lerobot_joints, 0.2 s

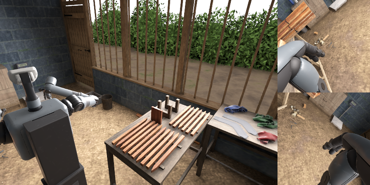R joints 30 56 -18 134 46 -98 52, 523 -208 1142, 0 0 -100, 100 0 0, 96, tips 17 -13 122, 29 106 123, 6 107 125, -18 107 121. L joints 18 31 -18 140 20 -110 41, 476 180 1095, 0 0 -100, -100 0 0, 96, tips 17 13 122, 29 -106 123, 6 -107 125, -18 -107 121. Torso joints 726. Base. Camera -878 172 1815, 60 -67 -44, -74 -67 0
{"right_j1.pos": 30.2, "right_j2.pos": 56.3, "right_j3.pos": -17.7, "right_j4.pos": 133.9, "right_j5.pos": 46.0, "right_j6.pos": -98.4, "right_j7.pos": 52.5, "right_grip.pos": 100, "right_thumb_x.pos": 16.8, "right_thumb_y.pos": -12.7, "right_thumb_z.pos": 121.9, "right_index_x.pos": 29.1, "right_index_y.pos": 106.0, "right_index_z.pos": 123.5, "right_middle_x.pos": 5.6, "right_middle_y.pos": 107.0, "right_middle_z.pos": 124.6, "right_ring_x.pos": -18.0, "right_ring_y.pos": 106.8, "right_ring_z.pos": 121.1, "left_j1.pos": 17.6, "left_j2.pos": 31.1, "left_j3.pos": -18.2, "left_j4.pos": 140.0, "left_j5.pos": 19.8, "left_j6.pos": -109.5, "left_j7.pos": 40.5, "left_grip.pos": 100, "left_thumb_x.pos": 16.9, "left_thumb_y.pos": 12.7, "left_thumb_z.pos": 122.0, "left_index_x.pos": 29.1, "left_index_y.pos": -106.0, "left_index_z.pos": 123.5, "left_middle_x.pos": 5.6, "left_middle_y.pos": -106.9, "left_middle_z.pos": 124.6, "left_ring_x.pos": -18.0, "left_ring_y.pos": -107.0, "left_ring_z.pos": 121.0, "t1.pos": 726.2, "forward.pos": 0.0, "left.pos": 0.0, "turn_left.pos": 0.0}

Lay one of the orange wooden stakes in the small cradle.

{"right_j1.pos": 30.2, "right_j2.pos": 56.3, "right_j3.pos": -17.8, "right_j4.pos": 133.6, "right_j5.pos": 46.0, "right_j6.pos": -98.2, "right_j7.pos": 52.4, "right_grip.pos": 100, "right_thumb_x.pos": 16.8, "right_thumb_y.pos": -12.7, "right_thumb_z.pos": 121.9, "right_index_x.pos": 29.1, "right_index_y.pos": 105.9, "right_index_z.pos": 123.5, "right_middle_x.pos": 5.6, "right_middle_y.pos": 107.0, "right_middle_z.pos": 124.6, "right_ring_x.pos": -18.0, "right_ring_y.pos": 106.8, "right_ring_z.pos": 121.1, "left_j1.pos": 17.8, "left_j2.pos": 31.1, "left_j3.pos": -18.3, "left_j4.pos": 139.7, "left_j5.pos": 19.8, "left_j6.pos": -109.4, "left_j7.pos": 40.5, "left_grip.pos": 100, "left_thumb_x.pos": 16.9, "left_thumb_y.pos": 12.7, "left_thumb_z.pos": 122.0, "left_index_x.pos": 29.1, "left_index_y.pos": -106.0, "left_index_z.pos": 123.5, "left_middle_x.pos": 5.6, "left_middle_y.pos": -106.9, "left_middle_z.pos": 124.6, "left_ring_x.pos": -18.0, "left_ring_y.pos": -107.0, "left_ring_z.pos": 121.0, "t1.pos": 726.2, "forward.pos": 10.7, "left.pos": -0.1, "turn_left.pos": -0.8}
